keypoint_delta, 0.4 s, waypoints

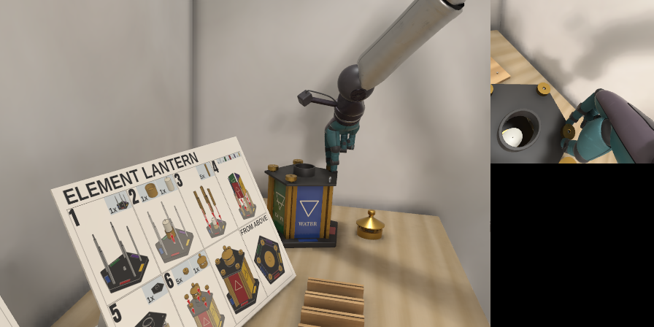R 218 290 1083, 0 100 0, 1 0 100, 12, tips 13 25 125, 18 59 127, 7 45 71, -10 42 64, -21 41 57. Base. Camera 1255, 1 26 97, 100 -3 0

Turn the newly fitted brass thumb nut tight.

R500500500500500492500500507t502495500i499505500m500500499r500500500l500500500
